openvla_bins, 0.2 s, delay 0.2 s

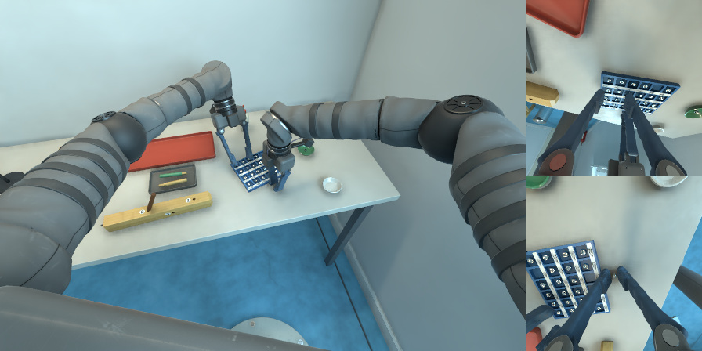R 42 27 755, 0 62 78, 51 67 -54, 13. L -73 -60 778, 24 87 44, 86 -40 32, 40. Camera 620, 0 -62 -78

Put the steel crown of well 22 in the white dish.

128 129 128 128 128 128 14 128 128 128 128 128 128 82
